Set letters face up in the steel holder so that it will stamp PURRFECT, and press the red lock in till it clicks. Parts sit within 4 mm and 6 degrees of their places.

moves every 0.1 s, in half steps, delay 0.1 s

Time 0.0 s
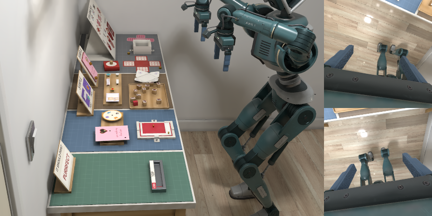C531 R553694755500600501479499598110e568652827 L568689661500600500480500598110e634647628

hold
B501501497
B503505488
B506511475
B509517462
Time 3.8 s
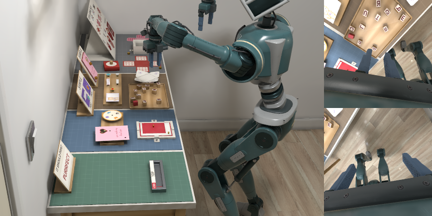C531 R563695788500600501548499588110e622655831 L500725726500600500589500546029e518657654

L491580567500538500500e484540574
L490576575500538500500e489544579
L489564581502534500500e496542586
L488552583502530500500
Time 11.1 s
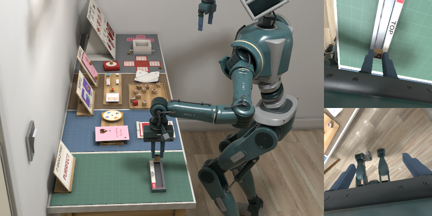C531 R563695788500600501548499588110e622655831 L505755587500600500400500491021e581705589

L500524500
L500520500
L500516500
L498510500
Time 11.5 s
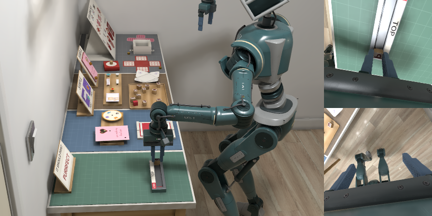C531 R563695788500600501548499588110e622655831 L505759587500600500400500491021e581705589

L496506501
L496504501
L496506501
L497510504
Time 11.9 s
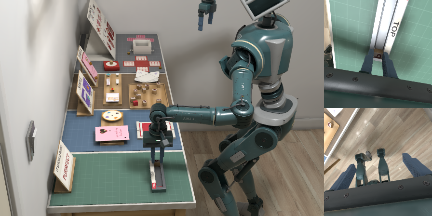C531 R563695788500600501548499588110e622655831 L505761587501600500400501491021e580705589

L497512504
L497510504
hold
hold
L498500502e504510503
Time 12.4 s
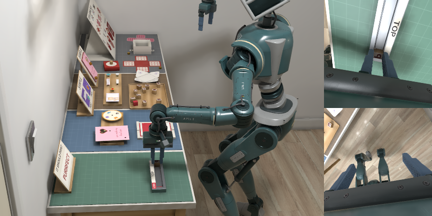C531 R563695788500600501548499588110e622655831 L505761588500600499400500491021e580705589

L498490502
L498478502
L500468502500500502500
L500470500
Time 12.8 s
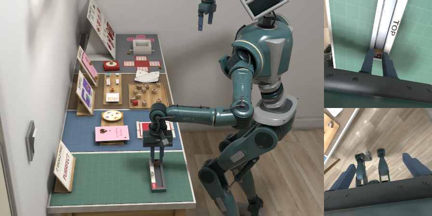C531 R563695788500600501548499588110e622655831 L505759588500600500400500491021e580705589

L500478500
L500488500
hold
hold
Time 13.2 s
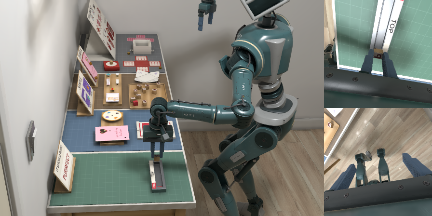C531 R563695788500600501548499588110e622655831 L505755588499600500400499491021e581705589

hold
L501506496500498500500
L501512494
L501520496
L500522498
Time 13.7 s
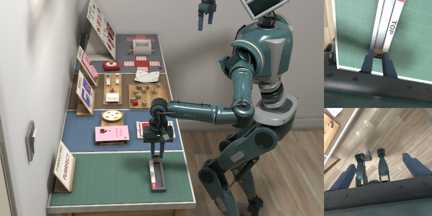C531 R563695788500600501548499588110e622655831 L505756587500600500400500490021e581705589

L502520500
L500516500
L498510502
L496506501
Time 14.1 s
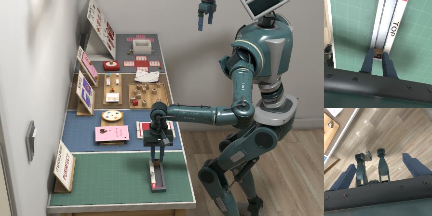C531 R563695788500600501548499588110e622655831 L505760587499600500400499490021e581705589

L496504501
L496506501
L498510502
L497512504
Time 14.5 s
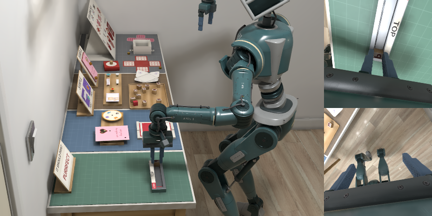C531 R563695788500600501548499588110e622655831 L505761587500600500400500490021e580705589

L498510502
hold
hold
R498500498 L498500502
L498490502e502504500
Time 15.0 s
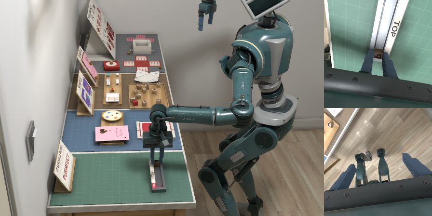C531 R563695788500600501548499588110e622655831 L505761588500600500400500490021e580705589

L498478502e500502500
L498468502e500502500
L500470502
L500478500
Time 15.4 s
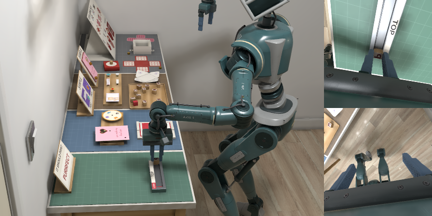C531 R563695788500600501548499588110e622655831 L504758588499600500400499490021e580705589

L500488498
L500494500
hold
hold
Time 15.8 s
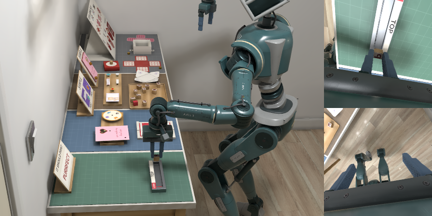C531 R563694788500600501548499588110e622655831 L504754588499600500400499490021e580705589

L502502500500498500500
L502506500
L500514500
L500520500
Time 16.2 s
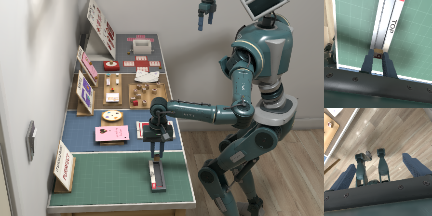C531 R563695788500600501548499588110e622655831 L505755588499600500401499490021e581705589

L500520500
L500516500
L498510500
L496506499
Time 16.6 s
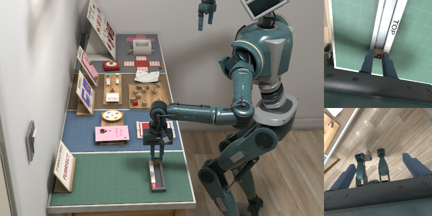C531 R563695788500600501548499588110e622655831 L505759588500600500401500490021e581705589

L496506501
L496508501
L497514504
L499512504
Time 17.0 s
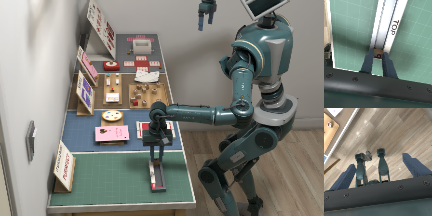C531 R563695788500600501548499588110e622655831 L504760588500600500401500489021e580705589

L499508504
hold
hold
L500502502502500500512
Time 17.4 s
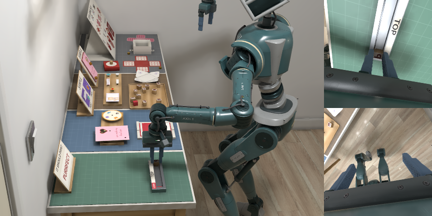C531 R563695788500600501548499588110e622655831 L504761588499600500401499489021e580705589

hold
hold
hold
L500490500
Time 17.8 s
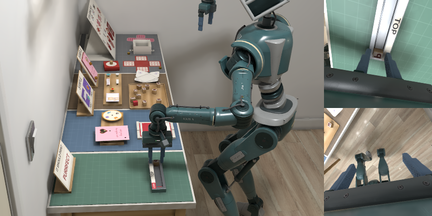C531 R563695788500600501548499588110e622655831 L504762589499600500401499489033e580705589

L500470500
L495456519500506500500
L489452553500516500500e484496501
L482458586500524500500e471494503
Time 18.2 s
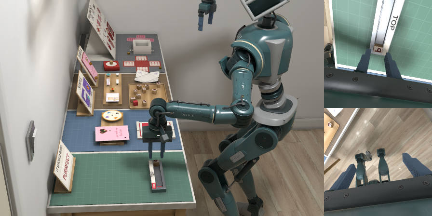C531 R563694788500600501548499588110e622655831 L504755591499600500400499492033e580704589

L479470604500528500500e463488504
L479484612500532500500e455482505
L479492614500532500500e446476507
L479496614500532498500e437474512
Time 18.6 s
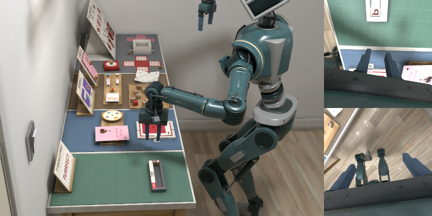C531 R563695788500600501548499588110e622655831 L500750613499600500401499513033e573702589

L477498614500532498500
L477500614502532500500
L479500616502532500500
L479500614502532500500
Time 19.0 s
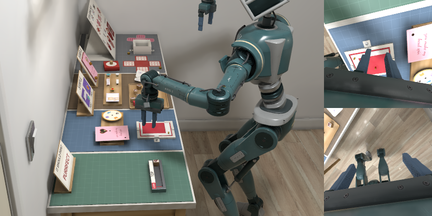C531 R563695788500600501548499588110e622655831 L495749637500600500407500536033e559695593

L477500614500534500500
L477500614500532500500
L477498616502532500500
L477498614502532500500
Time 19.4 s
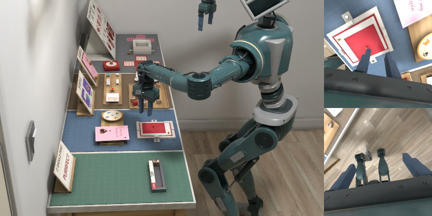C531 R563695788500600501548499588110e622655831 L491749661500600499417500556033e541685602

L477500614502532500500
L477500614500532500500
L477500614500532502500
L477498614502532502500
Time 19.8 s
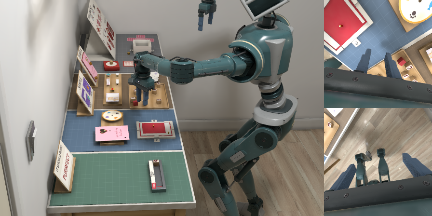C531 R563695788500600501548499588110e622655831 L486749685500600499433501574033e526679619

L477500614502532500500
L477502614500532500500e460488605
L477504614500530500500
L477506614502528500500
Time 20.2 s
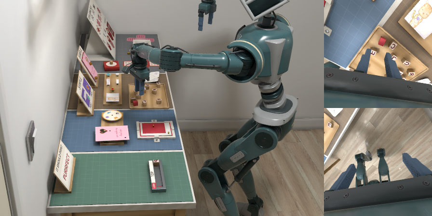C531 R563694788500600501548499588110e622655831 L482750709500600499452501588033e516677640

L480512608502526500500
L482516594500520502500
L486514573500514502500
L491510545502508500500
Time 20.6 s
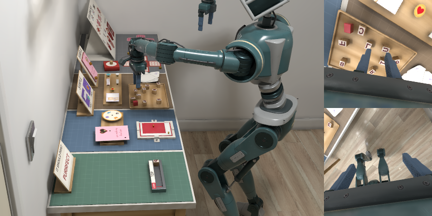C531 R563695788500600501548499588110e622655831 L478752730500600499467501594033e511679663

L495504517502504500500
hold
hold
hold
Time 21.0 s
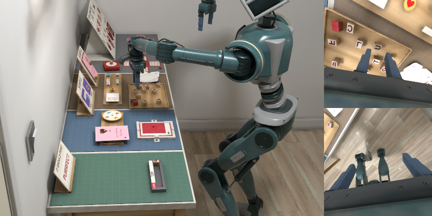C531 R563695788500600501548499588110e622655831 L477753734500600500470500595033e511681669

L498514500
L500530498
L500538498
L500534498e499512508
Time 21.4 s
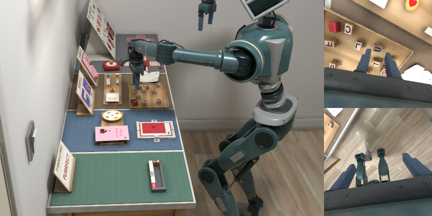C531 R563695788500600501548499588110e622655831 L477757734500600500470500595033e511682669

L500528500e501504506
L500524500e499510506
L500514500e500508502
hold
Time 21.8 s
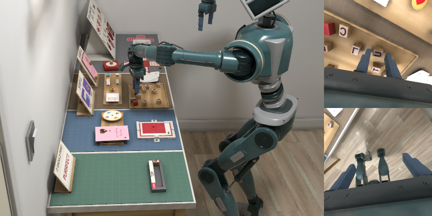C531 R563694788500600501548499588110e622655831 L477762734500600500470500595033e511685670

hold
L500498500500500500480
hold
hold
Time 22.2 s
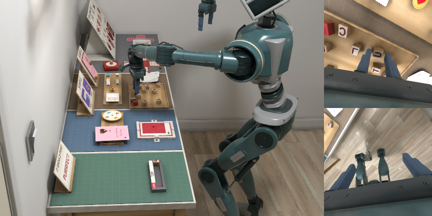C531 R563695788500600501548499588110e622655831 L477763734500600500470500595027e511685670

hold
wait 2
L500482500500500500490
L501460496
L504442478500508500500
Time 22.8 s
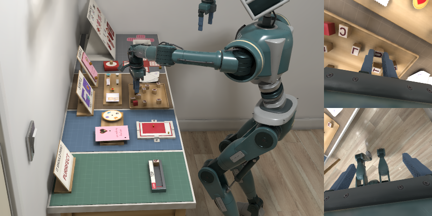C531 R563695788500600501548499588110e622655831 L477762734500600500470500595021e511685670

L509438455500516500500
L515452423500526500500
L519472400498534500500e513476399
L520488390498540498500e520488394
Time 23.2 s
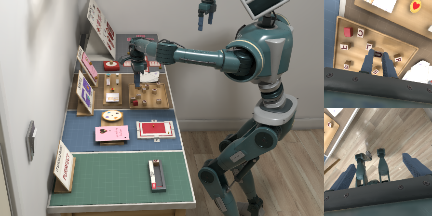C531 R563695788500600501548499588110e622655831 L479750725499600500480499598021e512678658

L522492390500540498500e528494391
L523498388500540498500
L523500388498540500500
L521500388498540500500
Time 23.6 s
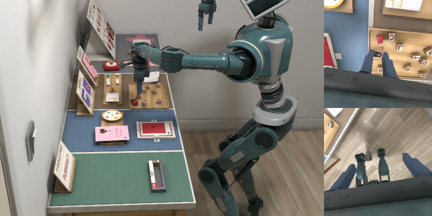C531 R563695788500600501548499588110e622655831 L483748702500600501508499600021e517677636

L521500388498538500500
L521500388500538500500
L523502388500540500500
L523500388498540498500
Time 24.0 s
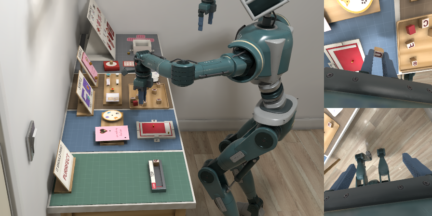C531 R563695788500600501548499588110e622655831 L487748678499600500536500593021e528681615

L523500388498540498500
L521500388498540500500
L521500388500540500500
L521500388500540500500
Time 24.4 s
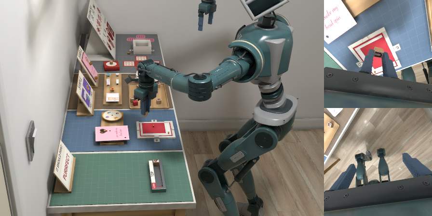C531 R563695788500600501548499588110e622655831 L492748655500600500561500579021e544687600

L521500388498540500500e579538462
L523502388498540500500
L522502390500540500500
L521500388498540500500
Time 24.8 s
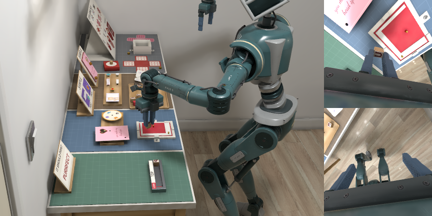C531 R563695788500600501548499588110e622655831 L496748631499600500581500559021e561694592

L521500388498540500500
L521506388498538500500e554522491
L521510388500536500500
L520518392500534500500
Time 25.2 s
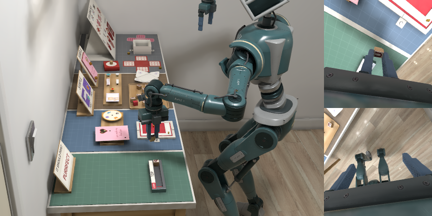C531 R563695788500600501548499588110e622655831 L500749608500600500594500535021e574699589

L519522400498530500500
L515522421498524500500
L511516443500516500500
L505510470e506508501
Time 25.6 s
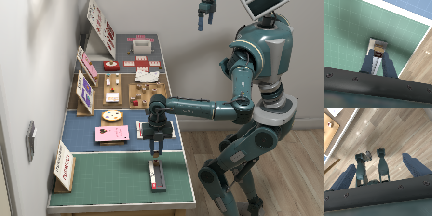C531 R563695788500600501548499588110e622655831 L504753588500600500599500514021e580700588

L502504490
L500500500498500500500
hold
L500500500
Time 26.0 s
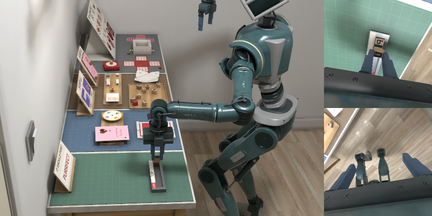C531 R563695788500600501548499588110e622655831 L505754584500600500599500511021e581701588

L500506500
L500514500
L500520500
L500524500
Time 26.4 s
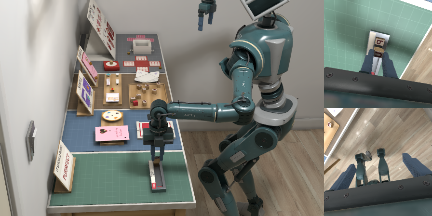C531 R563695788500600501548499588110e622655831 L505755584500600500599500511021e581701588

L500522502
L500516502
L498510500
L496504499
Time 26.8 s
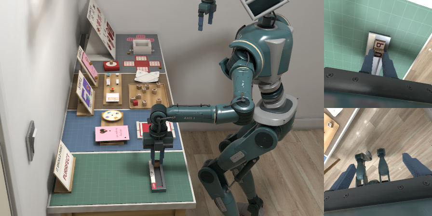C531 R563695788500600501548499588110e622655831 L505760584500600500599500511021e580701588

L496504501
L496508501
L497512504
L497518506
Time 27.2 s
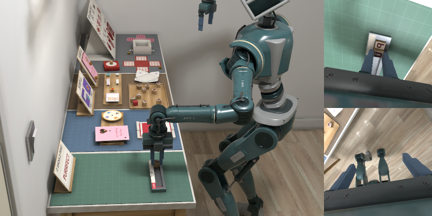C531 R563694788500600501548499588110e622655831 L505760584500600500599500511021e580701588

hold
hold
hold
hold
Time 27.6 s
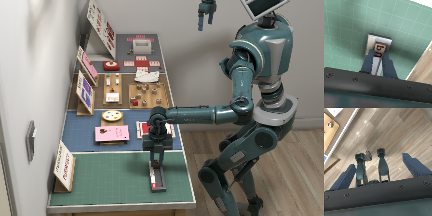C531 R563695788500600501548499588110e622655831 L505762584500600500599500511021e580701588

L498500502502500502511
hold
L500500502500500500500
hold
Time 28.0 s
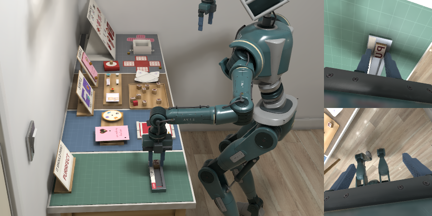C531 R563695788500600501548499588110e622655831 L504762584499600500599501511032e580701588

L500490500
L500472500
L497458518500504500500
L492452547500508500500e494500501
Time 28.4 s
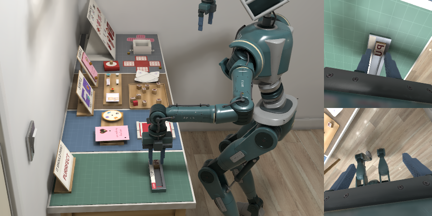C531 R563695788500600501548499588110e622655831 L504759585499600500599501511032e580700588

L487456577500512500500e486500502
L484466595500516500500e477496502
L483480605500518500500e469490503
L482488611500518500500e459486505
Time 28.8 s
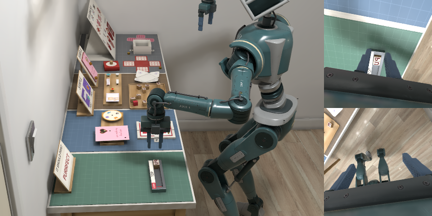C531 R563695788500600501548499588110e622655831 L502751601499600500600501501032e578700588

L481494612502518500500e452486508
L484498611502518498500
L482500611500518498500
L482500611500518500500
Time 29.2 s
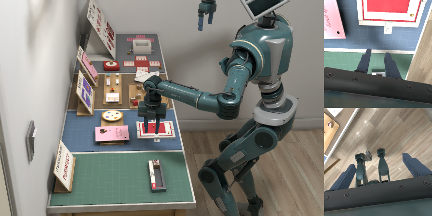C531 R563694788500600501548499588110e622655831 L498749624500600500599500488032e568697590

L482500611502518500500
L482500609502518500500
L482500609500518500500
L482500611500518500500
